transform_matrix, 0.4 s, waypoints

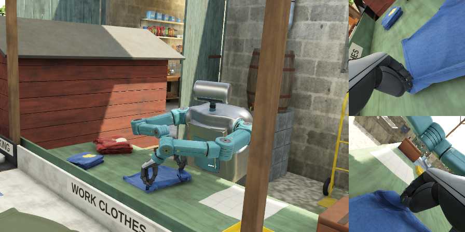R 440 73 80, 2 30 -96, 3 95 30, 0, tips 16 47 121, 19 55 125, 4 53 124. L 656 85 46, -3 11 -99, -27 96 11, 0, tips 15 -48 121, 21 -57 125, 4 -54 124. Base. Camera 1714 1291 718, -69 -70 -20, -72 69 6
right matrix: -0.999 0.034 0.018 0.440 0.038 0.955 0.295 0.073 -0.007 0.296 -0.955 0.080; gripper: 0.000; thumb: 0.016 0.047 0.121; index: 0.019 0.055 0.125; middle: 0.004 0.053 0.124
left matrix: -0.961 -0.275 -0.031 0.656 -0.276 0.955 0.105 0.085 0.000 0.110 -0.994 0.046; gripper: 0.000; thumb: 0.015 -0.048 0.121; index: 0.021 -0.057 0.125; middle: 0.004 -0.054 0.124
base: 0.000 0.000 0.000

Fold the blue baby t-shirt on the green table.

right matrix: -0.998 0.051 0.024 0.444 0.056 0.909 0.414 0.023 -0.001 0.415 -0.910 0.073; thumb: 0.019 0.064 0.113; index: 0.020 0.038 0.117; middle: 0.004 0.046 0.121
left matrix: -0.961 -0.272 -0.055 0.656 -0.277 0.941 0.193 0.069 -0.001 0.201 -0.980 0.042; thumb: 0.018 -0.063 0.113; index: 0.020 -0.041 0.118; middle: 0.005 -0.048 0.121
